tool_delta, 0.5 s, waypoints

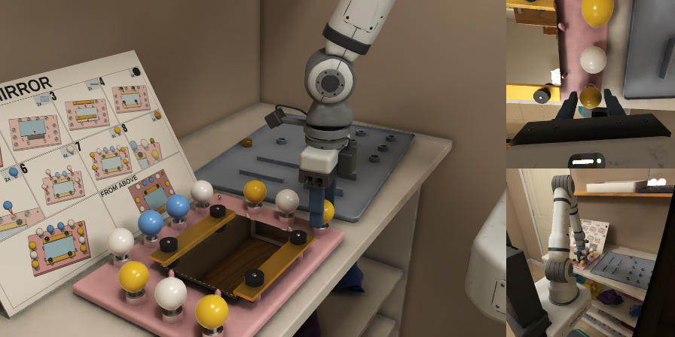R 112 418 755, 1 100 2, 41 -2 91, 50. Base. Camera 475, 0 41 91, 100 0 0

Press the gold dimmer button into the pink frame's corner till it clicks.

R514516448500501500488 B500500500
